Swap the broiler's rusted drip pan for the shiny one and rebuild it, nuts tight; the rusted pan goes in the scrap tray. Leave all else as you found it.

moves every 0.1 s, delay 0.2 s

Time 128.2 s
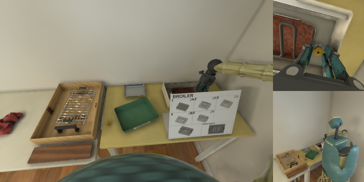C547 R630671412500600500600500492033e667563308 E496547

R499499499500552499500e500499500
R499499500500552500500
R499500500500552500500
R499499500500552499500
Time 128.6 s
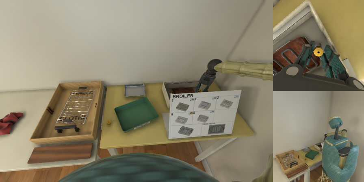C547 R631671412500600500565500424033e666562309 E496547

R499499499500553499500
R499499500500552500500
R499499500500551500500
R499499500499548500500e499499501
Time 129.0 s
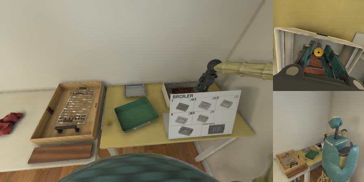C547 R631671411500600500492500400033e666560309 E496547

R499499500500528500487
R500500499500493500500
R500499499500465500500
R500499500500452500500
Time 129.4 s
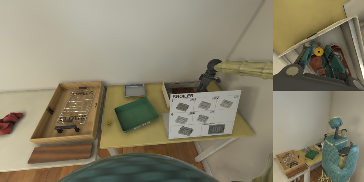C547 R630671412500600500435500424033e665560309 E496547

R499499500500448500500
R499499500500447500495
R499499500501447500500
R500499500501448501500
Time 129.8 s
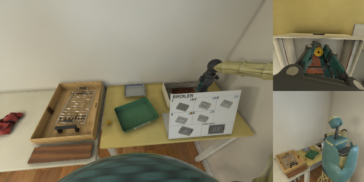C547 R631671411500600500492500400025e666560309 E496547

R500499500500448501500
R500499500500448500500e502506498
R499499500501447500500
R500499500501448500500
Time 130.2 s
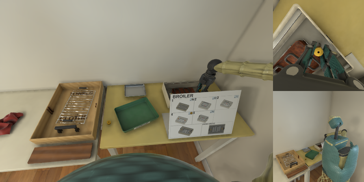C547 R631671411500600500564500423024e666561309 E496547

R500499500500448501500
R500499500500448501500
R500499500500448501500
R500499500501448501500
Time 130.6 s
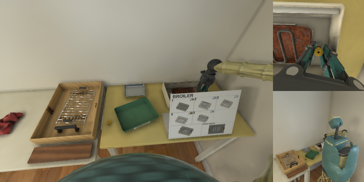C547 R630671412500600500600500491024e667563308 E496547

R500499500501447501500
R500499500500447501500
R500499500500448500500
R500499500500448500500e502506498
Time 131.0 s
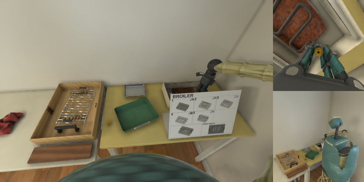C547 R630671412500600500577500564024e667564308 E496547

R500499500500448501500
R500499500500448501500
R500499500500448500500
R500499500500448500500
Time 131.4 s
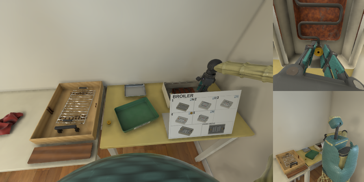C547 R631671411500600500519500598024e668565307 E496547

R500499500500447500500
R500499500500448500500
R500499500500448500500
R500499500500448501500
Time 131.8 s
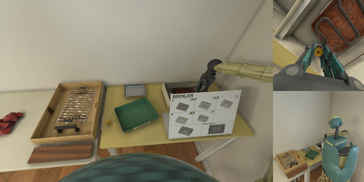C547 R631671411500600500436500577024e668566307 E496547

R500499500500452501500
R500499500501461500500
R500499500501478500500
hold
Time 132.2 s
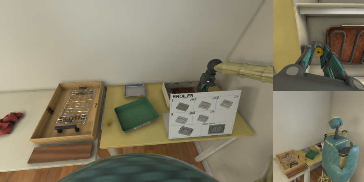C547 R631671411500600500401500513024e668566307 E496547

R500499500500499500500
hold
hold
R500499500500519500510e501503499
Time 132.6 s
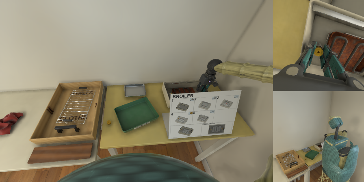C547 R631671411500600500400500492024e668566307 E496547

R500499500500538500509
R500499500500548500500
R499499500500551500500
R498499500500552500500
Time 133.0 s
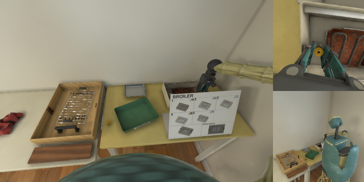C547 R631671412500600500402500519034e668567307 E496547

R499499499500552499500
R499499499500552499500
R499499500500552500500
R499499500500552500500e500501500
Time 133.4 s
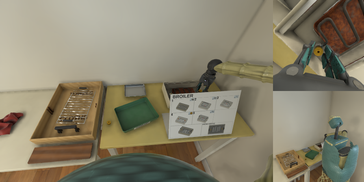C547 R631671412500600500443500582033e668566307 E496547

R499500499500552500500
R499500499500552500500
R500499500500552500500
R499499500500552500500
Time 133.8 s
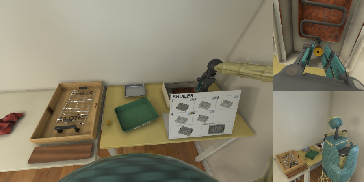C547 R631671412500600500517500599033e668565307 E496547

R499498500500552500500
R499499500499552499500
R500500499499552499500e499501502
R499499500500552500500
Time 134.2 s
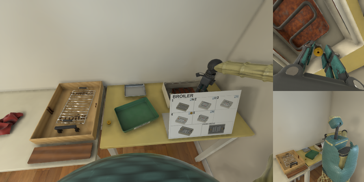C547 R631670412500600501581500558033e667564307 E496547

R499499499500552500500
R499499499500553500500
R499500500500552499500
R499499500500552499500
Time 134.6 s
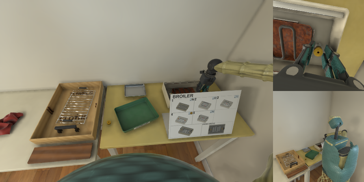C547 R630670412500600500599500484033e667563308 E496547

R499499500500552499500
R499499500500552500500
R500499499500552500500e500499500
R500499499500553500500
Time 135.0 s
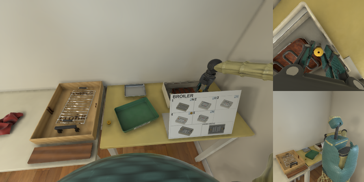C547 R630671412500600500559500419033e666561309 E496547

R499499500500553500500
R499499500500552499500
R499499500499549499500
R499499500499543500487e499499501
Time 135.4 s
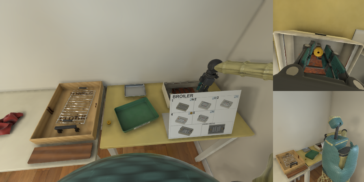C547 R631671412499600500484500401033e666560309 E496547

R499499500500515500500
R500500499500480500500
R500500500500458500500
R500500500500449500500
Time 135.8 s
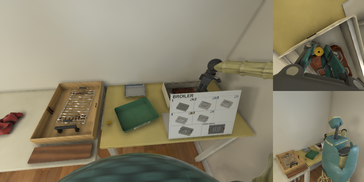C547 R630670412500600500436500423025e666559309 E496547

R500500500501447500495
R500500500501447501500
R500500500500447501500
R500500501501447500500
